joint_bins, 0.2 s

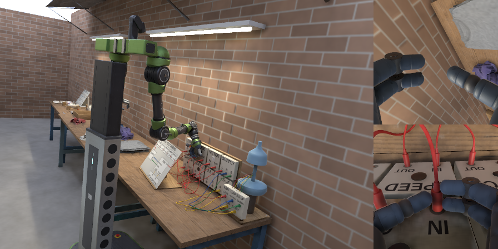R joints -8 7 91 -41 -101 -79, 518 -239 180, 11 -2 -99, 14 99 -1, 9, tips 0 -13 127, 12 13 129, -12 14 130. L joints 59 -4 139 0 -104 -90, 363 505 417, 75 -1 -66, -47 69 -55, 24, tips 0 21 130, 12 -20 131, -12 -20 130. Torso joints 822. Base. Camera -999 -1569 808, 71 68 -19, 71 -70 13

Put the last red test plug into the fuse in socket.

127 127 131 128 127 128 57 128 126 128 128 130 128 128 130 128 129 128 128 128 128 128 50 128 128 128 128 128 128 128 128 128 128 128 128 128
